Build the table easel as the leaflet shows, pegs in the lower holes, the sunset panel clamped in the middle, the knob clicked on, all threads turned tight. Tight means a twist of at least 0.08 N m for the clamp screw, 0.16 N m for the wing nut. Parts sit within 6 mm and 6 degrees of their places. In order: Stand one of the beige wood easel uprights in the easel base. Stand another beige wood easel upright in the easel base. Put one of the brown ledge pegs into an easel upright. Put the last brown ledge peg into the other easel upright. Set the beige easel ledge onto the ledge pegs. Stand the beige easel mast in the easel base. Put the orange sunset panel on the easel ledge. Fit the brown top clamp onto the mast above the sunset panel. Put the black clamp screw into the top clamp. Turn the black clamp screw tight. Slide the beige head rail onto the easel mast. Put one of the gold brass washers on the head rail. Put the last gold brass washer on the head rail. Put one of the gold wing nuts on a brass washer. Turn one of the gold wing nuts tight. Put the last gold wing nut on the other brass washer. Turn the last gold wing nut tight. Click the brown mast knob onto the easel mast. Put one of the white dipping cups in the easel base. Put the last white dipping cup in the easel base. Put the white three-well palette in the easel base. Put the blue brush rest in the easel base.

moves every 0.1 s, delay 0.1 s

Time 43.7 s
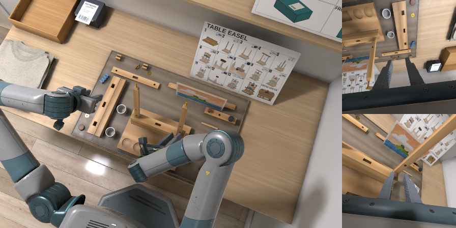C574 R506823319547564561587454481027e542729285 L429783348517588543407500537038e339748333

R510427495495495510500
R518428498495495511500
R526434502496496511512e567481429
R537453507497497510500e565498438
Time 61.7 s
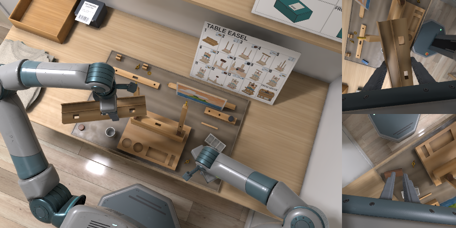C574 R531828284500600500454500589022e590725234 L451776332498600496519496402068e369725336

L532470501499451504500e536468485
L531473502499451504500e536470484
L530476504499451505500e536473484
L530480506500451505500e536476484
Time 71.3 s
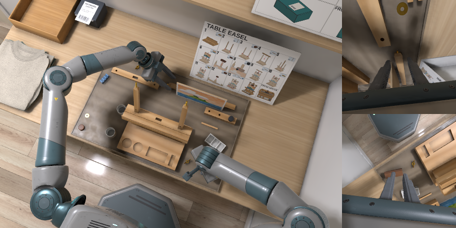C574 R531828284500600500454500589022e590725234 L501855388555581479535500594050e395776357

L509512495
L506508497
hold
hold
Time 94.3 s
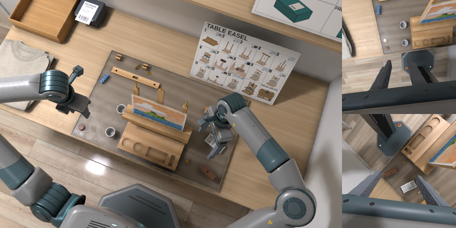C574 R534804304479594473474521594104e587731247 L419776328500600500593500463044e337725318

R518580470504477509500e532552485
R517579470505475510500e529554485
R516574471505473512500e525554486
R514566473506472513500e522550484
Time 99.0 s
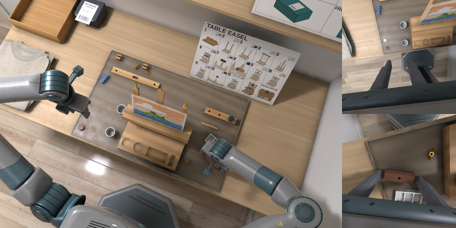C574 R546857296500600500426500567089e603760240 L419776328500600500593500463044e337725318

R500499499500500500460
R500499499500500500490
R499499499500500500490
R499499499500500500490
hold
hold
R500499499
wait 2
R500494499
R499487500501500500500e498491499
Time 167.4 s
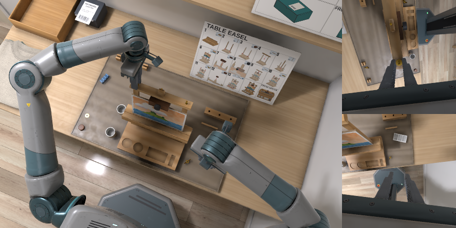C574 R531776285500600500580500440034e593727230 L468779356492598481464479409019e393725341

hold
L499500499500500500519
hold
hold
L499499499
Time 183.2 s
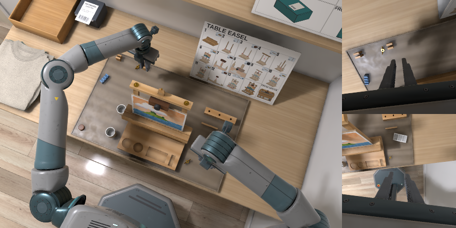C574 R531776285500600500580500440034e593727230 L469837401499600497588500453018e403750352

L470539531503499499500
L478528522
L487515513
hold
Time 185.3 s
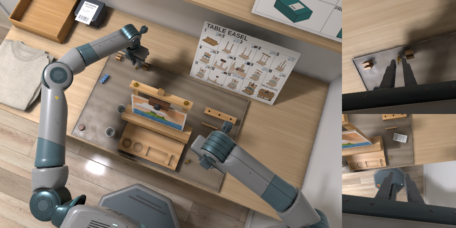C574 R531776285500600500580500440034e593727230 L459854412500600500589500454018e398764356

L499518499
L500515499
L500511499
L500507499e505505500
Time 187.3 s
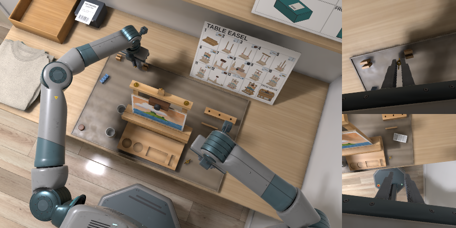C574 R531776285500600500580500440034e593727230 L459852410500600499590500456012e397762356

L509425460495482503500e502456488
L510421458495481503500e502456486
L509419459495481503500e504455484
L509417459496481503500e506455482
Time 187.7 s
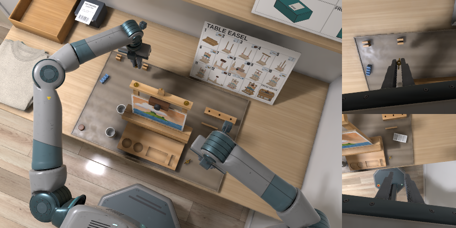C574 R531776285500600500580500440034e593727230 L462829399498600495596501473012e396747352

L508417460496481503500e507456480
L508417459497481503500e508457479
L508418458497481504500e510458477
L507421455496479504500e511459476
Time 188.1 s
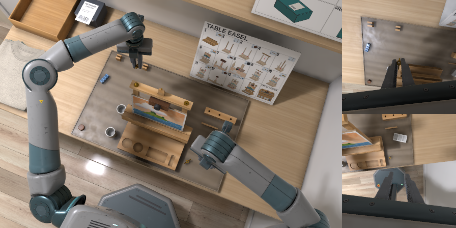C574 R531776285500600500580500440034e593727230 L465803387497599490600503494012e397732345

L506425452496478505500e511461475
L503437450495477505500e509466477
L501450451495479506500e506472479
L499468460495483505500e504481485
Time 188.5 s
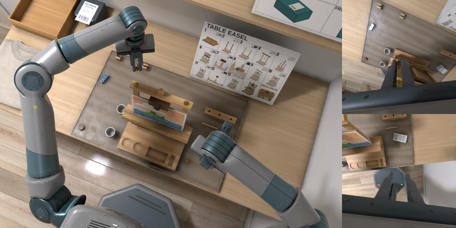C574 R531776285500600500580500440034e593727230 L468779372495599486598508517012e399719337

L498482471496488504500
L498493483
L498497492499496501500
hold
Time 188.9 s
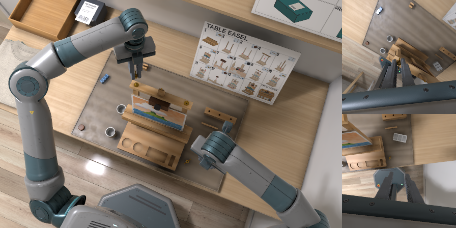C574 R531776285500600500580500440034e593727230 L468771361493598481594513532012e399713333

L499499498
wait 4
L499500500
hold
hold
hold
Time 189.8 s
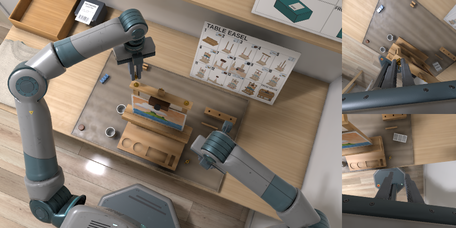C574 R531776285500600500580500440034e593727230 L468771361493598480593514534012e398713332

L499500498
L499501496
L500502494
L500503492
L500504491500499500500
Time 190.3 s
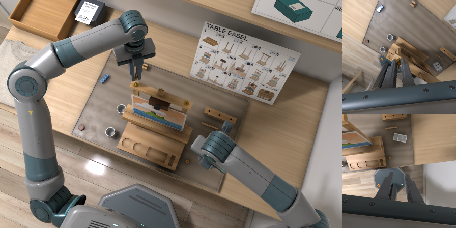C574 R531776285500600500580500440034e593727230 L468772360493598480593514534012e398713332

L500505492
L499506493
L499507495
L499508497
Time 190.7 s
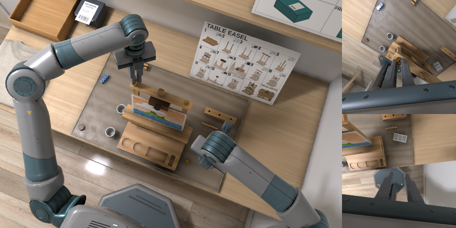C574 R531776285500600500580500440034e593727230 L468774358493598480593514534012e397713332

L498508497
L498507498
L498506498
L499505498
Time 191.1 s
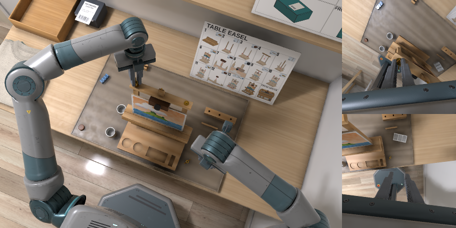C574 R531776285500600500580500440034e593727230 L468776357493598480593514534012e396714333

L499503498
hold
hold
L499501499498521496500e501508506
L499501499496543491500
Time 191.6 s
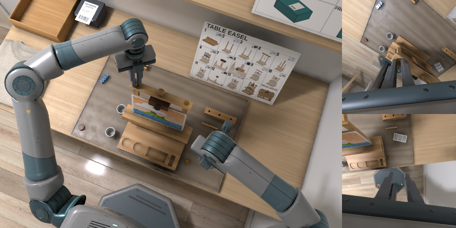C574 R531776285500600500580500440034e593727230 L468777357493598480593514535012e396714333

L499501499495560488500e497521516
L499501499495567486500
L499501499495569486500e498524517
L499501499495570485500
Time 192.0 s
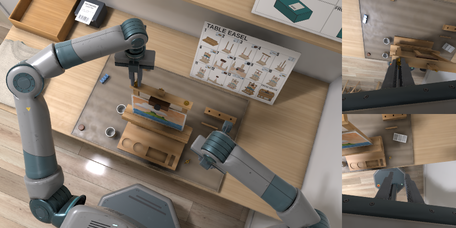C574 R531776285500600500580500440034e593727230 L468777357493598480598504482012e395719337

L499501499494570485500e500524515
L499501499494570486500
L499501499495570486500
L499501499495570485500e503523513
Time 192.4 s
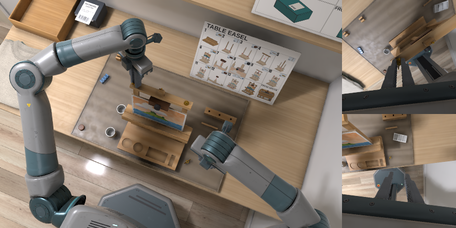C574 R531776285500600500580500440034e593727230 L468777357493598480558488419012e394726342

L499501499495570485500
L499501499495570485500
L499501499495570486500e505522511
L499501499495570486500
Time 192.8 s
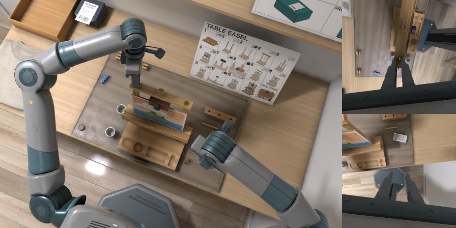C574 R531776285500600500580500440034e593727230 L468777357493598480484479404012e394733345

L499501499495570486500e506520510
L499501499495570485500
L499501499495570485500e505516507
L499501499495570485500e504511505
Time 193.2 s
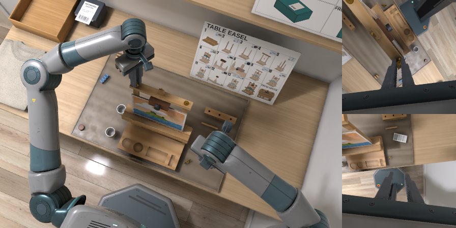C574 R531775285500600500580500440034e593727230 L468777357493598480419482444012e395739349

L499500499495570486500e503506502
L499500499495570485500e504503502
L499500499495570485500e502502501
L500500499495570485500e502502501
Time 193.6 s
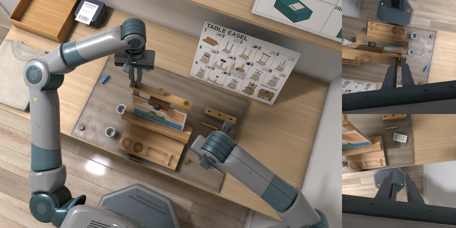C574 R531776285500600500580500440034e593727230 L468777357493598480402496517012e396742350

L500500499495570485500e502501501
L500500498495566486500e502502501
L499500498496548490500
L499500499498528494500
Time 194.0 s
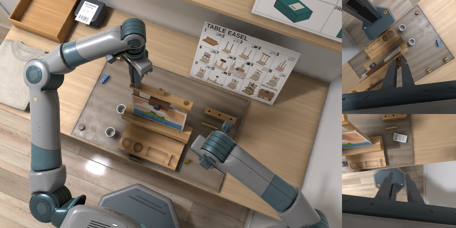C574 R531775285500600500580500440034e593727230 L468778357493598480442512580012e396742350

hold
hold
hold
hold
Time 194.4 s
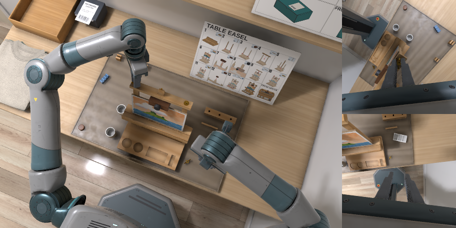C574 R531776285500600500580500440034e593727230 L468778357493598480464516592012e396742350

L499500499500499500532
hold
hold
hold
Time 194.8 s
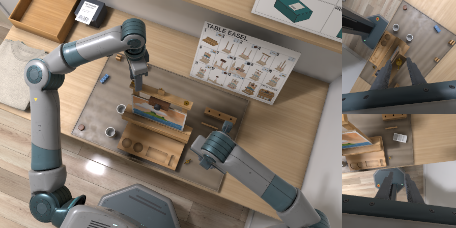C574 R531776285500600500580500440034e593727230 L468778357493598480464516592044e396743350

L500499498501488503500e499487494
L500499498503467507500e497477490
L500499499504447511500
L499499499505434513500e497476489
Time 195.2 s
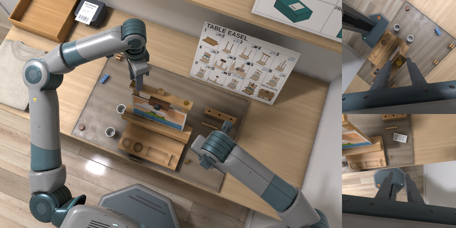C574 R531776285500600500580500440034e593727230 L468778357492598480453514587044e395739349

L499499500506430514500
L499499499506428515500e499478488
L499499499506428515500
L499499499506428515500e501478488
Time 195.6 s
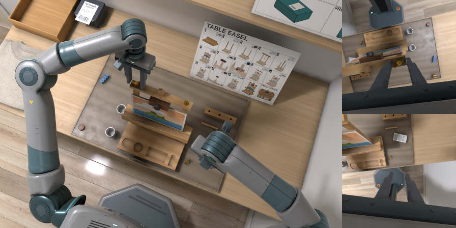C574 R531776285500600500580500440034e593727230 L468778357493598480405499532044e394732345

L499499499506428515500
L499499499506428514500e503476486
L499499499506429514500
L499498499505431514500
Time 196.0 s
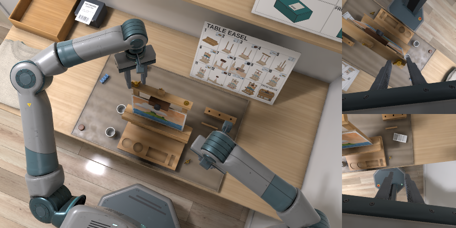C574 R531776285500600500580500440034e593727230 L468778357492598480412484455044e394725341

L499498499505432514500
L500499499505431514500
L499500499506429514500e507481486
L499499499506428515500
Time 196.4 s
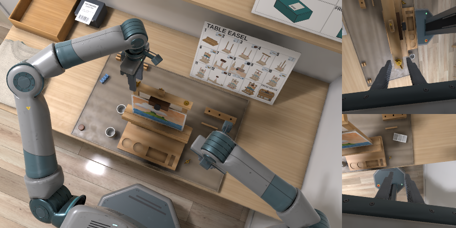C574 R531776285500600500580500440034e593727230 L468778357493598480472478407044e395719337

L499499499506428515500e511476481
L500499499505428515500
L499499499505429514500e515476479
L499499499505431514500e513482484
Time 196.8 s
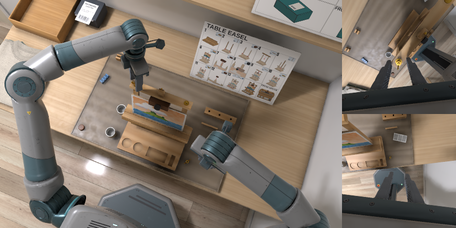C574 R531775285500600500580500440034e593727230 L468778357493598480550486415044e397711331

L499498500506432514500e508490490
L499499500506433514500e505498498
L499499500505434513500e502502502
L499499499505435513500e502502502
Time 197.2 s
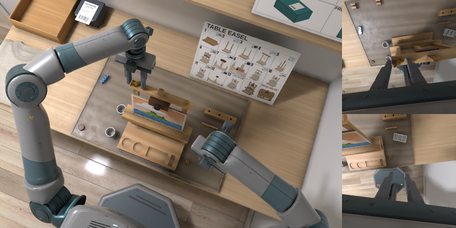C574 R531776284500600500580500440034e593727230 L468778357493598480596502473044e399707327

L499499499505435513500e502502502
L499499498505434513500e502502502
L499499499505434513500e503500500
L499499499505434513500e503501501
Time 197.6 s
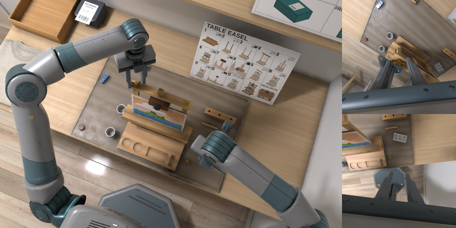C574 R531776285500600500580500440034e593727230 L468778357493598480588516544044e399707327

L499499499505434514500e502503503
L499500499505434514500
L499500499505432514500
L499499499505436513500
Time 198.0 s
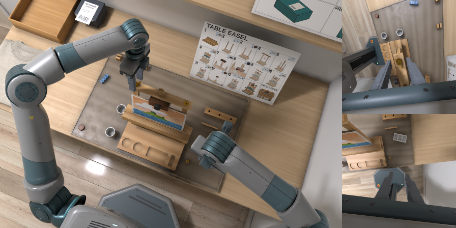C574 R531775285500600500580500440034e593727230 L468778357492598480533521592044e400706326

L499498499505449511500e510492491
L499498499504465507500
L499499499502480504500e501504504
L499500499501490502500
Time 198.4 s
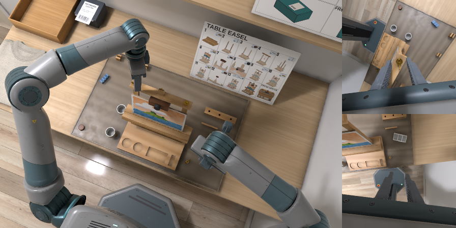C574 R531776284500600500580500440034e593727230 L468778357492598480472517595044e402703323

hold
hold
L499499499
L499499499500500500460
